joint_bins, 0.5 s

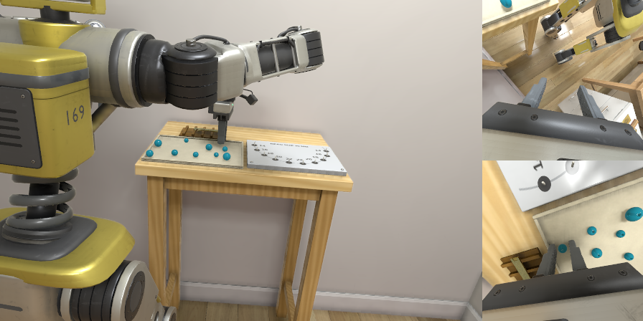R joints 102 41 -114 93 -81 73 -43, 479 -210 20, 0 0 -100, -100 -4 0, 25. L joints 94 40 -92 92 -61 102 -69, 386 161 105, -46 -11 -88, -75 58 32, 60. Torso joints 370. Base. Camera -505 -369 358, 92 9 -38, 13 -99 9

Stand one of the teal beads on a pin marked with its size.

127 128 128 128 127 127 128 33 128 128 128 128 128 128 128 140 128 128 128 128
